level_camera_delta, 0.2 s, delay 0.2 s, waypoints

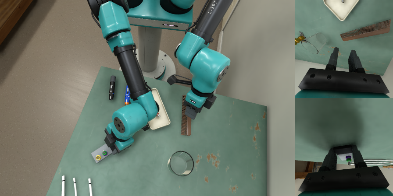R -103 718 122, -35 91 -23, 57 1 -82, 44. L 179 611 220, -4 94 -34, 64 29 71, 30. Camera 1588, 3 92 40, 100 -3 0

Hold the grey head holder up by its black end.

R500496500500500499489 L500499500
